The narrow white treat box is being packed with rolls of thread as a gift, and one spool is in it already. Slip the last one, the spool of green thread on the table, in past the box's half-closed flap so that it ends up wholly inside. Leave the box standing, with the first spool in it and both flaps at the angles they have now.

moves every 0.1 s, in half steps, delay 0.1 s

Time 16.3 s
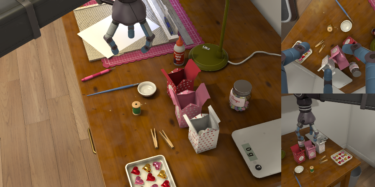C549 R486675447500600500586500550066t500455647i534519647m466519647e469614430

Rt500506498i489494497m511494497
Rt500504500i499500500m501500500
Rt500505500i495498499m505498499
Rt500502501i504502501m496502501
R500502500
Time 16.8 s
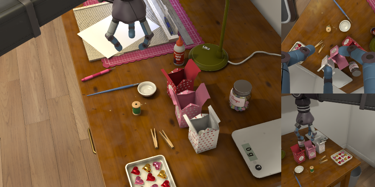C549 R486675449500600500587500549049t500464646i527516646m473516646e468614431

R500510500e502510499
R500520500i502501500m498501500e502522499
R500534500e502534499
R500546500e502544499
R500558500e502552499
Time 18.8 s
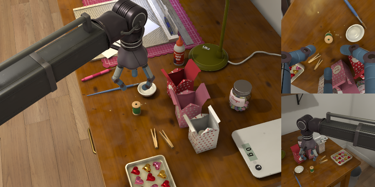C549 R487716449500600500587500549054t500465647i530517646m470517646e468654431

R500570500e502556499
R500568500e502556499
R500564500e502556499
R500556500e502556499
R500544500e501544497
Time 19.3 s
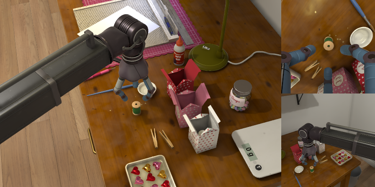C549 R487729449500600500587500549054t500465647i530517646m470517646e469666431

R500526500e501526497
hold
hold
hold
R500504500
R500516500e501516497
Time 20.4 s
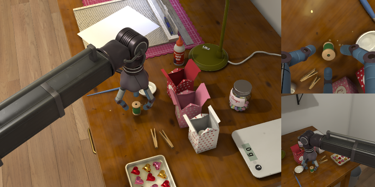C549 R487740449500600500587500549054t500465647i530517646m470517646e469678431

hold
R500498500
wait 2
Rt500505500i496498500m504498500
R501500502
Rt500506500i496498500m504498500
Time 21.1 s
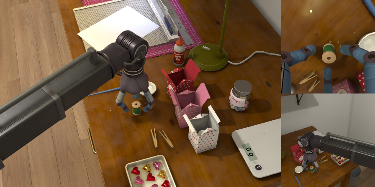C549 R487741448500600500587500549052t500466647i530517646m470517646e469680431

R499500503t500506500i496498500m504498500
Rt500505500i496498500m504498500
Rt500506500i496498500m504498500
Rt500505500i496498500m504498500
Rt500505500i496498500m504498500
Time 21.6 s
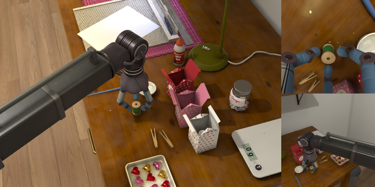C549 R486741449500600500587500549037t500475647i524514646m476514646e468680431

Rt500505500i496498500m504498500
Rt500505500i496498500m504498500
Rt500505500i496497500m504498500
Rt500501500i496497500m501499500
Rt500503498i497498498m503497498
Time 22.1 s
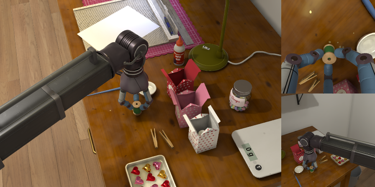C549 R486741449500600500587500549025t500482647i519511647m481511647e468680431

Rt500507496i493496496m508495496
hold
R500498500
R500492500t500506498i493496497e502492499
R500480500e502480499
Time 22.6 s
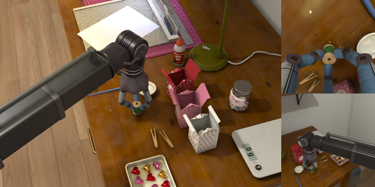C549 R486741449500600500587500549023t500483646i518511646m482511646e468680431

R500464500e502464499
R500448500m508495496e502452499
R500436500i492495496e502446499
R500430500t500507497m509495496e502444499
R500430500e502444499
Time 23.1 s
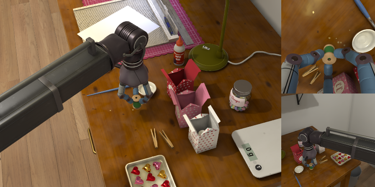C549 R486732449500600500587500549023t500483647i518510646m482511646e468672431

R500430500e502444499
R500432500i491496496e502444499
R500432500e502444499
R500432500m509494496e502444499
R500430500e502444499
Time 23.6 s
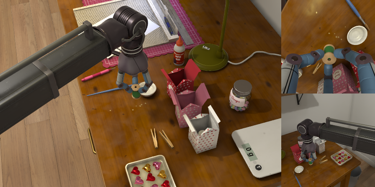C549 R487720449500600500587500549023t500483646i518511646m482511646e469660431

R500430500e501444497
R500432500t500508497i491495496m510494496e501444497
R500438500e501444497
R500450500t500508496e501452497
Ri490494496m511494495
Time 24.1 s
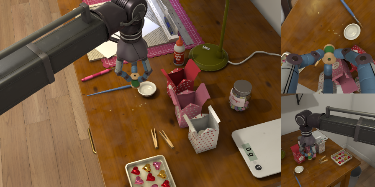C549 R487707449500600500587500549023t500483647i518511646m482511646e469647432

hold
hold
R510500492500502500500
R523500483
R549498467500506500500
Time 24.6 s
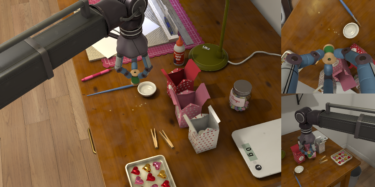C549 R487705448500600500587500549023t500483646i518511646m482511646e469643431

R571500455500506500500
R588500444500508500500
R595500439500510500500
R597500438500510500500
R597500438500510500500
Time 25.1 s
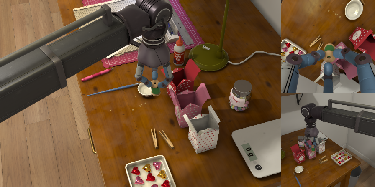C549 R503705438500600500590500544012t500488644i513508644m487508644e482643423

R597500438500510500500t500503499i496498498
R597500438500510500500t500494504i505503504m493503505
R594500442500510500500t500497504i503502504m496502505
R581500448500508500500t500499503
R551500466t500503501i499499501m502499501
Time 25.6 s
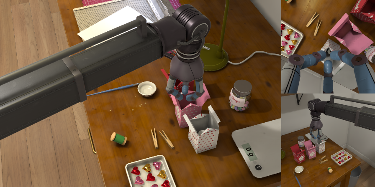C549 R524705425499600500593500537011t500487646i512507646m487507646e501643412

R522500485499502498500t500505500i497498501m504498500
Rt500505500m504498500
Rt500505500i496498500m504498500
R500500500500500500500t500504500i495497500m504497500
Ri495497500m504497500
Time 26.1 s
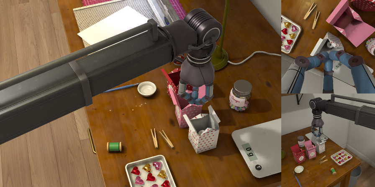C549 R529705422500600500593500536001t500494647i508505647m492505647e507643409

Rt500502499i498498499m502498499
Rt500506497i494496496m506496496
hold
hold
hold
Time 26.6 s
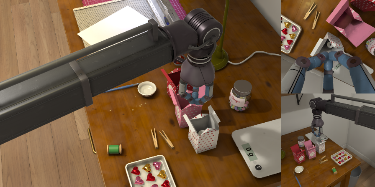C549 R529705422500600500593500536000t500494647i507505647m493504647e507643409

hold
R497500499500496500500t500502498i497498498m503498498
R492500496500488500500t500489500i508504500m492504500
R483500496500476500500t500478500i519510500m481511500
R474500495500466500500t500474501i522513500m478513500
R470500494500458500500t500481500i517510500
R467500493500456500500t500490499m491505500
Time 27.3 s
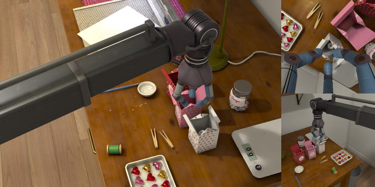C549 R526705421500600500589500546033t500475647i521512647m479512647e505643408

R467500493500454500500
R467500493500454500500
R467500493500454500500
R467500493500454500500
R467500493500454500500
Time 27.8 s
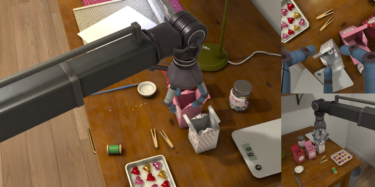C549 R519705420500600500568500573054t500465646i530518647m470517647e498643407

R467500493500454500500
R467500493500454500500
R467500493500454500500
R467500493500454500500
R467500493500454500500
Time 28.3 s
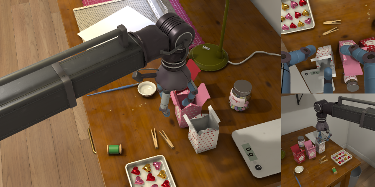C549 R512705418500600500539500592054t500465646i530518647m470517647e491643405

R466500494500454500500
R466500494500454500500
R466500494500454500500
R467500493500454500500
R467500493500454500500
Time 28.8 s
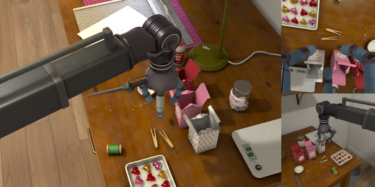C549 R505705417500600500505500600054t500465646i530518647m470517647e484643403

R467500493500454500500
R467500493500454500500
R467500493500454500500
R467500493500454500500
R467500493500454500500
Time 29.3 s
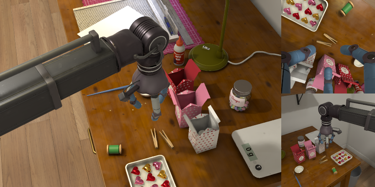C549 R498705416500600500470500596054t500465646i530518647m470517647e477643401

R466500494500454500500
R466500494500454500500
R466500494500454500500
R467500493500454500500
R467500493500454500500
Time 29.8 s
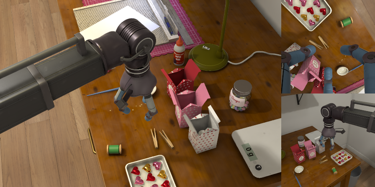C549 R491705414501600500440500580054t500465646i530518647m470517647e470643400

R467500493500454500500
R467500493500454500500
R467500493500454500500
R467500493500454500500
R466500494500454500500
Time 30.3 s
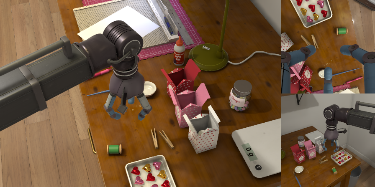C549 R484705413501600500416500554054t500465646i530518647m470517647e463643398

R467500493500454500500
R467500493500454500500
R469500492500456500500
R470500494500458500500
R474500495498464501500
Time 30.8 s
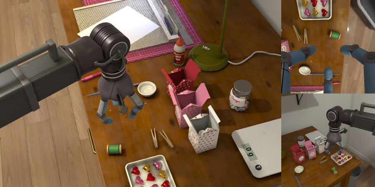C549 R477705411501600500403501522054t500465646i530518647m470517647e456643396

R480500497498470501500
R484500497501480502500
R489500498501486502500
hold
hold
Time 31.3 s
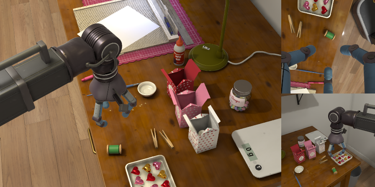C549 R472705411500600500400500501054t500465646i530518647m470517647e452643395

hold
hold
R500508500e500508500
R500520500e500520500
R500538500e498536501
R500554500e498548501
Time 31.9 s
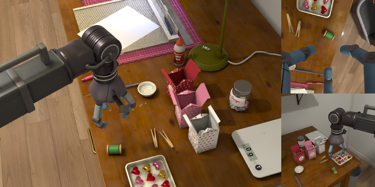C549 R472707411500600500400500500054t500465646i530518647m470517647e452644395

R500568500e500556500
R500568500e500556500
R500568500e500556500
R500568500e500556500
R500568500e500556500
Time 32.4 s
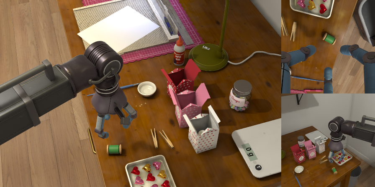C549 R472719411500600500400500500054t500465646i530518647m470517647e452656395

R502570499e500556500
R502568499e500556500
R500568500e500556500
R500560500e497556499
R500548500e497548499
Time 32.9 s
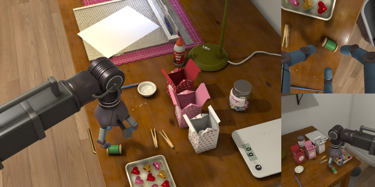C549 R472731411500600500400500500054t500465646i530518647m470517647e453669395

R500530500e497530499
hold
hold
hold
R500502500
R500516500e497516499
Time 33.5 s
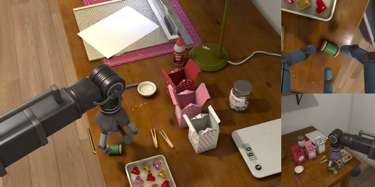C549 R472736411500600500400500500054t500465646i530518647m470517647e452675395

R500534500e497534499
R500550500e497548499
R500556500e497554499
R500550500e497550499
R500532500e497534499
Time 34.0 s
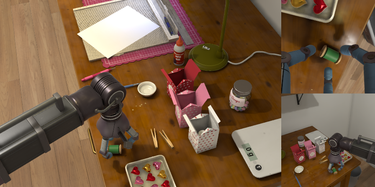C549 R472745411500600500400500500054t500465646i530518647m470517647e452682395

hold
hold
hold
Rt500503500i497498500m503498500
Rt500505500i495497500m504497500
Rm504497500
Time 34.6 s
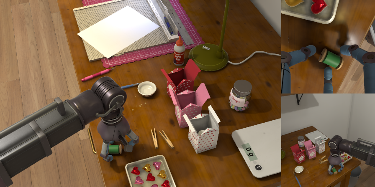C549 R472747411500600500400500500051t500466646i529517647m471517647e452686395

Rt500505500i495497500m505497500
Rt500505500i495497500m505498500
Rt500505500i495497500m505498500
Rt500505500i495497500m505498500
Rt500504500i495497500m504497500
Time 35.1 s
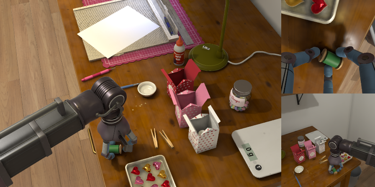C549 R472747411500600500400500500034t500474646i521513647m478513647e452686395

Rt500504500i495497500m504497500
Rt500505500i495497500m504497500
Ri495497500m505497500
Rt500505500i495497500m505497500
Rt500505500i495497499m505497499
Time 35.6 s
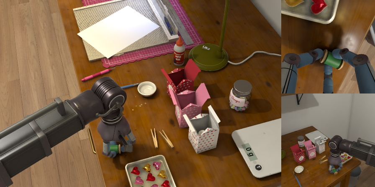C549 R472747411500600500400500500021t500481647i515509647m484509647e452686395

Rt500502499i496497498m504498498
Rt500505497i492495495m508496495
Rt500508495i488493492m512493493
Ri488494493m511494494
Ri489495494
Rt500507497
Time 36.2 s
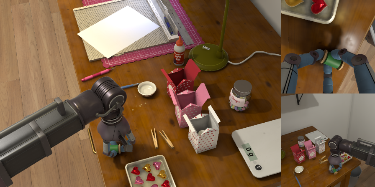C549 R472747411500600500400500500017t500482646i513507646m485508646e452686395

hold
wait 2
R499488498e497490499
R499474498e497474499
R500460500e497460499
R500458500e500458500
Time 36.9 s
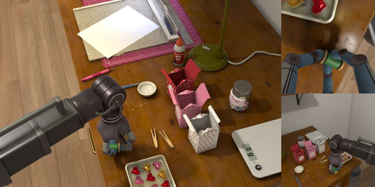C549 R472745411500600500400500500017t500482646i513507646m485508646e452684395

R500470500e500470500
hold
hold
hold
R488500502499500498500
R472500504500500496500
